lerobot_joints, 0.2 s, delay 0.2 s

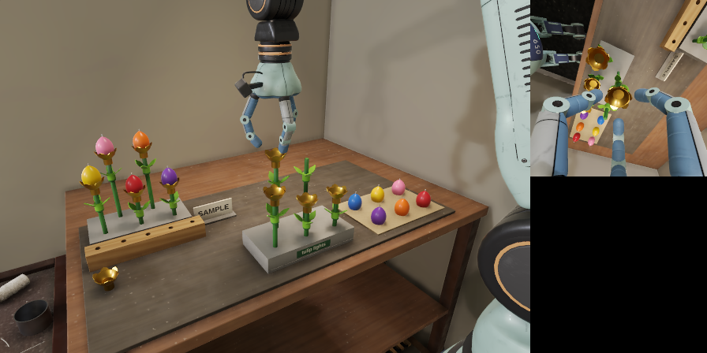R joints 14 3 100 2 68 15, 406 -97 246, 0 0 -100, 87 -49 0, 53, tips 0 -34 146, 30 17 146, -30 17 146. Torso joints 239. Base. Camera 31 407 452, 57 -71 -41, -79 -62 -2
{"j1.pos": 13.9, "j2.pos": 2.7, "j3.pos": 99.9, "j4.pos": 2.5, "j5.pos": 68.1, "j6.pos": 14.7, "grip.pos": 37, "thumb_x.pos": 0.0, "thumb_y.pos": -34.3, "thumb_z.pos": 146.1, "index_x.pos": 29.9, "index_y.pos": 17.1, "index_z.pos": 146.5, "middle_x.pos": -29.8, "middle_y.pos": 16.9, "middle_z.pos": 146.2, "t1.pos": 239.0, "forward.pos": 0.0, "left.pos": 0.0, "turn_left.pos": 0.0}

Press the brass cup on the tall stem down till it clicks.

{"j1.pos": 12.9, "j2.pos": -0.3, "j3.pos": 103.9, "j4.pos": 0.9, "j5.pos": 62.6, "j6.pos": 16.4, "grip.pos": 20, "thumb_x.pos": 0.0, "thumb_y.pos": -21.1, "thumb_z.pos": 146.7, "index_x.pos": 16.9, "index_y.pos": 10.0, "index_z.pos": 146.7, "middle_x.pos": -18.0, "middle_y.pos": 10.6, "middle_z.pos": 146.9, "t1.pos": 239.0, "forward.pos": 0.0, "left.pos": 0.0, "turn_left.pos": 0.0}
